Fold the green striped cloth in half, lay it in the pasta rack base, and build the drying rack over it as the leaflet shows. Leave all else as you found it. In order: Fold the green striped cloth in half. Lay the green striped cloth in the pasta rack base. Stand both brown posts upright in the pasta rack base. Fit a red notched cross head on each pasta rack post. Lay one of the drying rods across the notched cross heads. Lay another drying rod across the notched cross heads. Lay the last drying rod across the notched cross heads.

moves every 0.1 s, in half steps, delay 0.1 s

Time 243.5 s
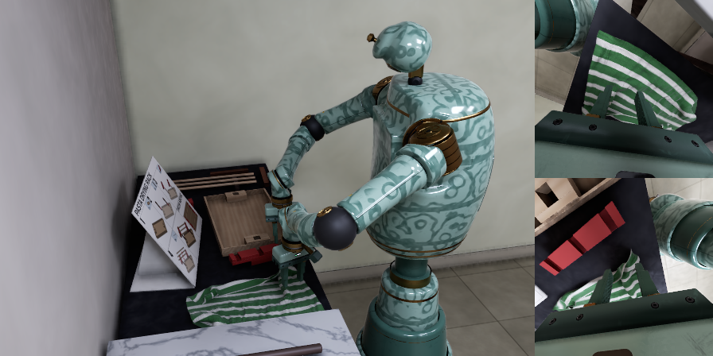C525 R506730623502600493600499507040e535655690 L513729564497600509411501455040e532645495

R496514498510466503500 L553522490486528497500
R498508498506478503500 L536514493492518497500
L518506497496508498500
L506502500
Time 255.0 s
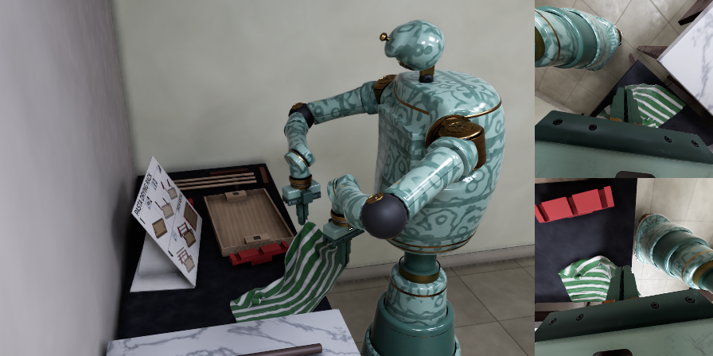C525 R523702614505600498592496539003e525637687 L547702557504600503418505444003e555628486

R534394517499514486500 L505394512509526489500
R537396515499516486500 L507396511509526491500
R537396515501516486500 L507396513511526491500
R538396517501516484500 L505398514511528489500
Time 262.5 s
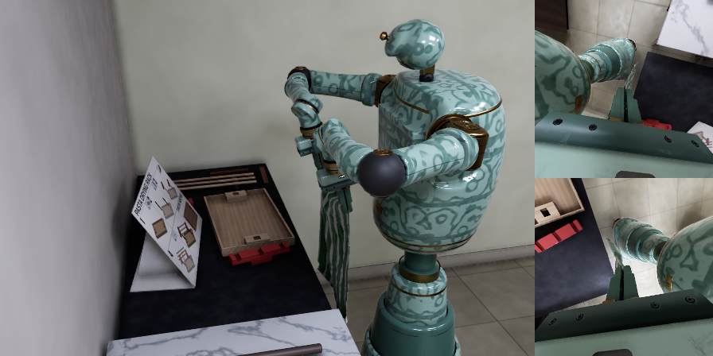C525 R535672623521598503596479517003e525616693 L546673560520598504403520483003e553612488

R429542488499500516500 L429540486495502514500
R423542486497500516500 L423542486497500516500
R420540485496500518500 L419540487498500518500
R420540485496500518500 L418540485498500518500
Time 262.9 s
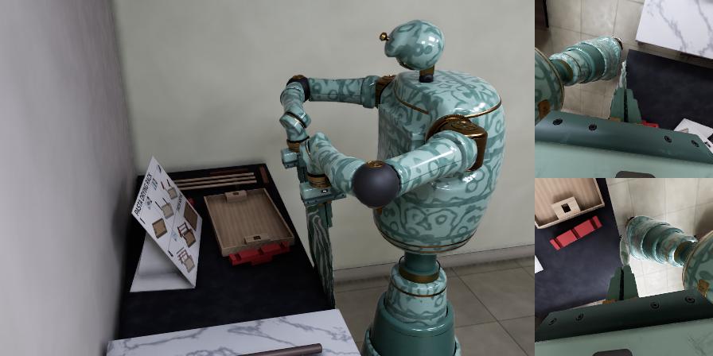C525 R520681620510600502598490517003e524622691 L530681557509600502402510483003e551619490

R420538485497500516500 L418538485498500518500
R418536485497500516500 L418536485498500518500
R416532483496500518500 L417532487497500516500
R414528483495500516500 L415526487497500516500
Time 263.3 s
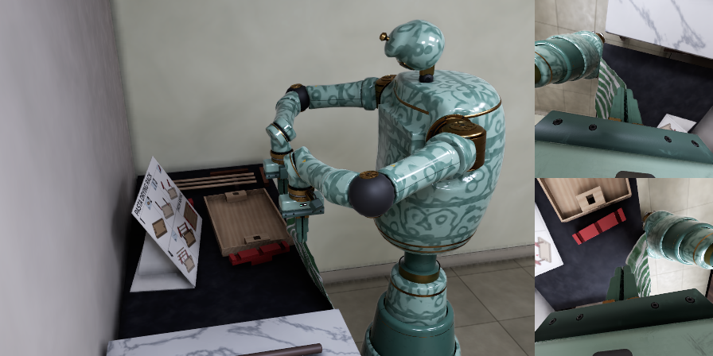C525 R505689617500600501598500518003e523627687 L515689555500600500401500483003e550623491

R412524483495500516500 L412522485497500516500
R412520483495500516500 L412520485499500516500
R412520483497500516500 L412518483499500516500
R412518481497500514500 L412518485497500516500
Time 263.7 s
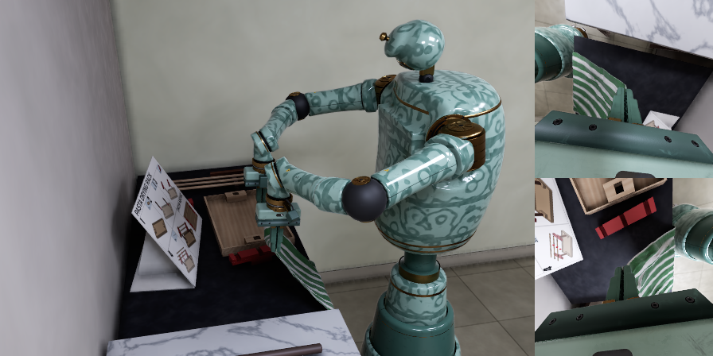C525 R484695614488599498598512517003e521634680 L495694551489599498402488483003e547630497

R412518481497500514500 L410518485497500516500
R412518483495500516500 L410518485497500516500
R416518485495500516500 L416516485499500516500
R424514484497500514500 L423514488499500514500
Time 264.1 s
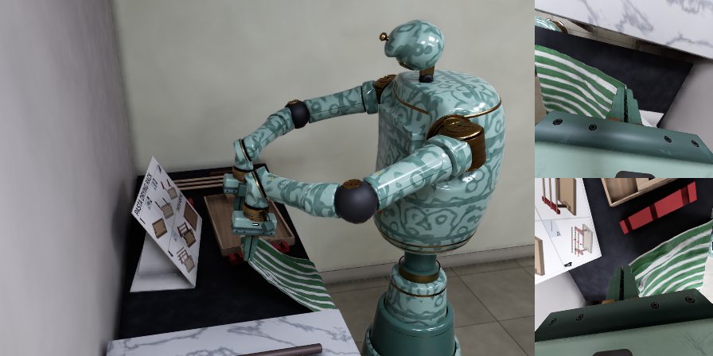C525 R466699611479598497596521517003e520637671 L477699548479598497404479483003e543634504

R443510489497500510500 L441508491499500512500
R463506493497500508500 L463504495499500508500
R482500498 L484500497
hold
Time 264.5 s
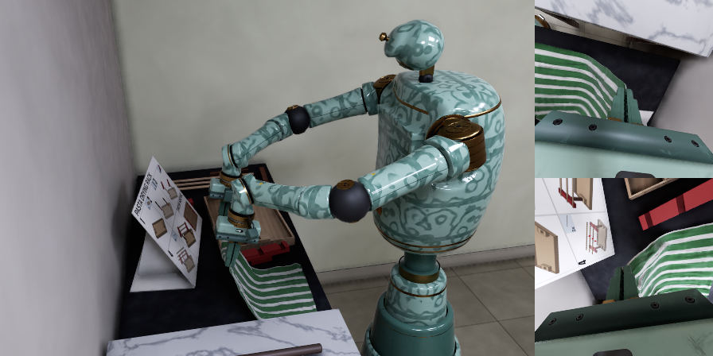C525 R458701609474597495595526517003e520639665 L468701547474596496405474484003e542636508

L500498500500500502500
hold
hold
hold
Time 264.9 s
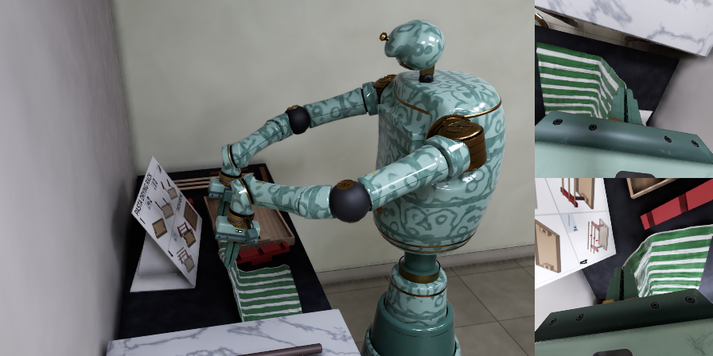C525 R457701609474596495595527517003e520639665 L468701547473596496405473484003e541636509

hold
L502496502
hold
hold
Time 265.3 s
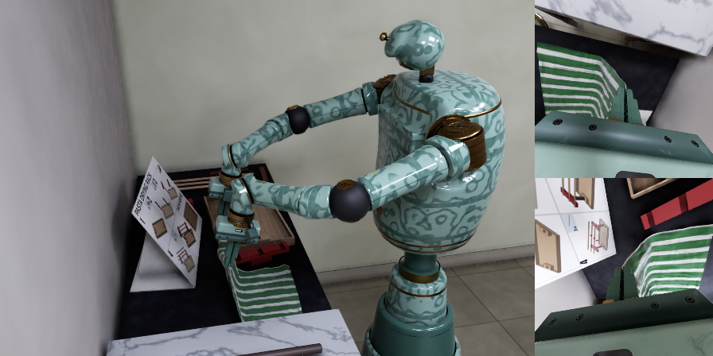C525 R457701609474596495595527517003e520639665 L468700547473596496405473484003e541636509

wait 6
R504506500500502500500 L502506500496500500500
R508518501 L502518500494500499500
R512536505500504500500 L504536502488500497500
R517548509502506498500 L508548501482500496500
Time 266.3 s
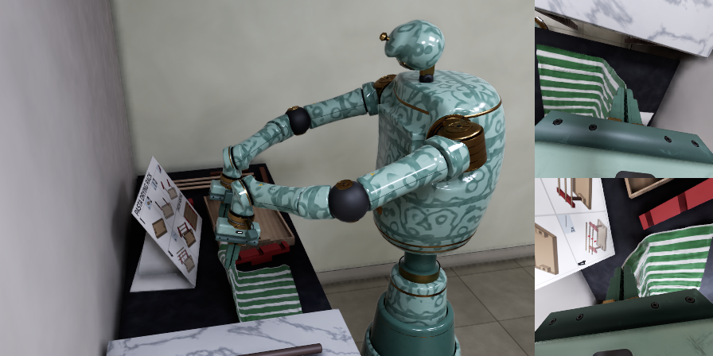C525 R458703609474596495595527516003e520640665 L468703547474596493405473484003e541636510

R523554510502506498500 L512556503480500496500
R529554510500506500500 L518554502482500498500
R541546511498504504500 L532544503486500501500
R551534510499502508500 L547534506491500507500
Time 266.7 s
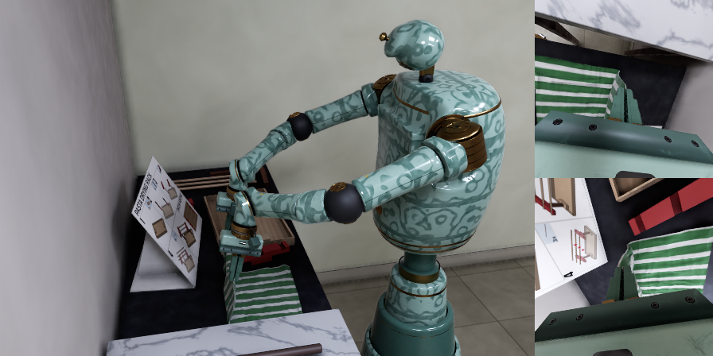C525 R464716611474596497596527511003e523647668 L472716548476595479404474488003e540642517

R561526509499500510500 L559526507495500510500
R565522509499500510500 L565524507497500510500
R565524509499500510500 L563526507499500510500
R559526507499500510500 L559526509499500510500
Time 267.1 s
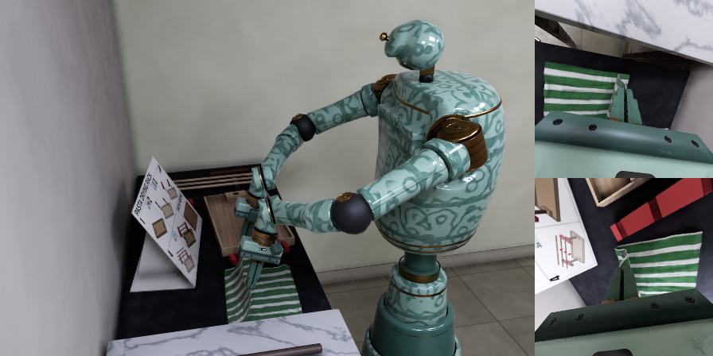C525 R477721613466594496593534511003e527651678 L485721549469592476407466489003e544645509

R557530507499500508500 L559530507499500508500e516514479
R555532507499500508500 L557532507499500508500
R555534507499500510500 L555536507499500510500
R553536508499500510500 L553536508499500510500
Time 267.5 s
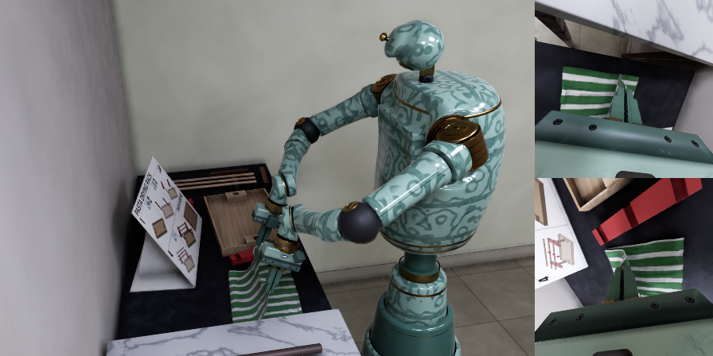C525 R488727614461592495591540511003e530655682 L495727550464590476409460489003e547648506

R547538506499500510500 L547536506499500510500
R541538505499500512500 L541538505499500512500
R535540505499500514500 L535540505499500514500
R530538503497500514500 L530540503497500514500
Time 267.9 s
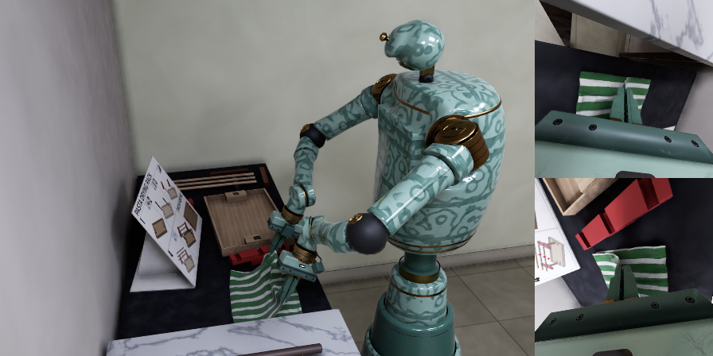C525 R498736616452587495587548510003e536663685 L506736551455586475413452490003e552656505

R528538504497500514500 L526538504497500514500
R524538504499500512500e520524496 L524538504499502512500
R518538502499500508500e513520493 L518538502499502510500
R514536501e511516491 L514536501
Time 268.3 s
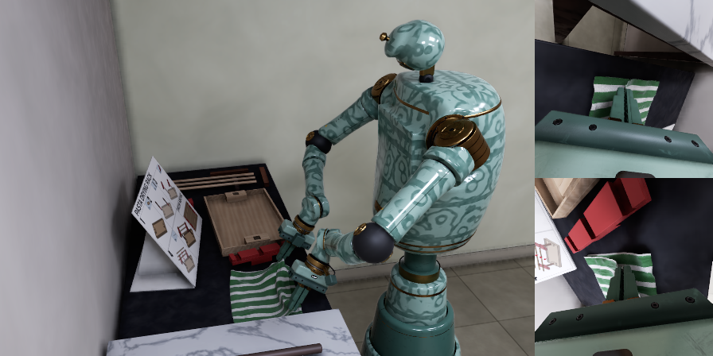C525 R502744616445583494583555510003e540667685 L510743552448582474417445491003e555661506

R510530501500500502500e509514493 L510530501
R508522501500500502515 L506520501500500500516
R504512502 L504512500
L502504500
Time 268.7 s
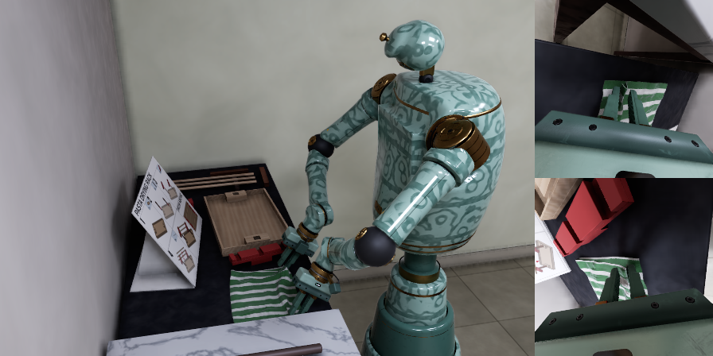C525 R504750616444582494582557510018e542671683 L512749552447581474418443491019e557665508

hold
R502498500 L502498502
R506488501 L506486503
R512474501 L510474505
R518460502 L517460507e497486486
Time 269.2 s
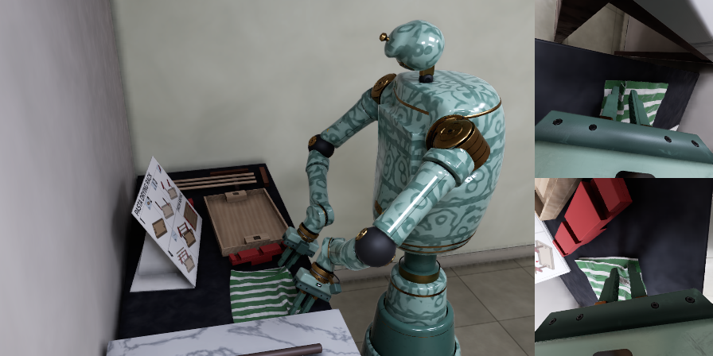C525 R505749616444582494582557510018e543671684 L512749553447581474418444491019e557665508

R520454502 L519454510e497486486
R516460503 L517462509e499490490
R512474501 L510474505
R504486500
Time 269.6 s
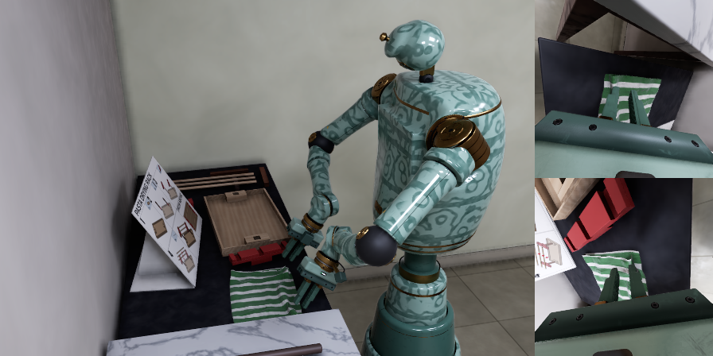C525 R508740617444582494582557510018e543669688 L516740554447581474418444491019e557663505

R502496500
hold
hold
hold
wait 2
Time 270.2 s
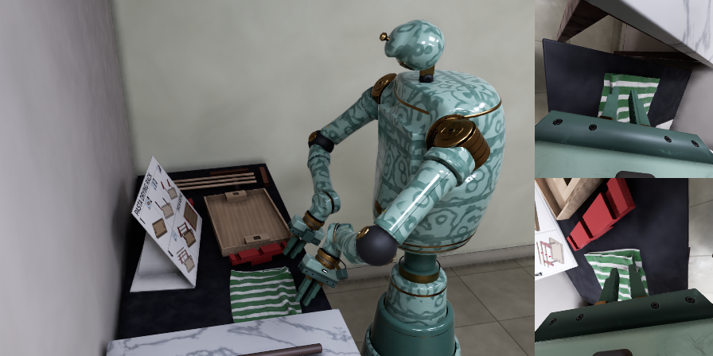C525 R509739617444582494582557510018e543669688 L517739554447581474418444491019e557663505

L502500500
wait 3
R492492499500500496522 L492492499502500496522
R480482498501500492500 L482482498505500492500
R462466497503498486500 L465466495509500483500
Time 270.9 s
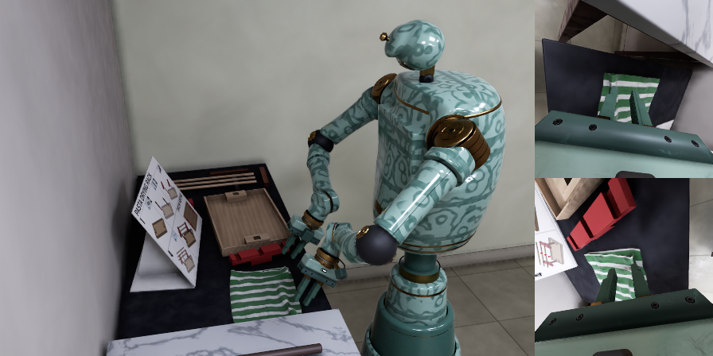C525 R507737617446584494583554510040e541667688 L515737554450583475416446490041e556661504

R449454494504498478500 L451454492512502475500
R437444491504498474500 L441444491513502469500
R433438490504498472500 L437436491515504465500
R433436492504496472500e452438474 L437434491517504464500
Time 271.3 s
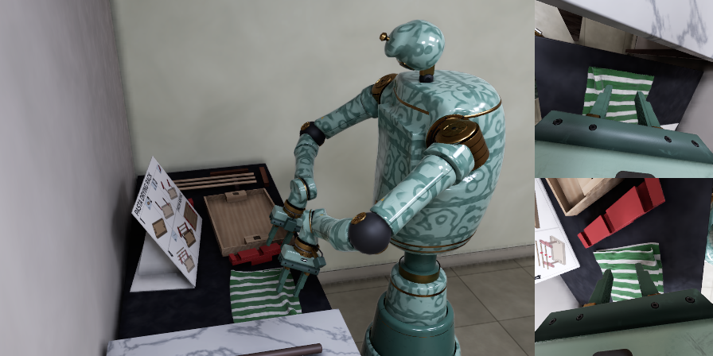C525 R497728615459591495590541512040e535660687 L505728553465592482408463488041e552652501

R433436492504496472500e455440468 L437432491517502466500
R437438491504498472500e465450463 L439436491515502469500
R445444493504498474500 L445442493514502471500
R459458495502498482500 L462456497510502479500
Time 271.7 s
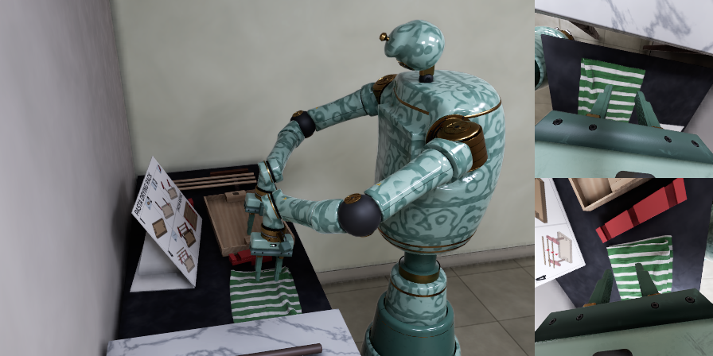C525 R481714614481598497597519515040e525646678 L490713551490599495401490487041e545640504

R476474496501498490500 L478472498507502487500
R490488499502500496500 L492486499503502494500
R498494500
R502498500500500500500
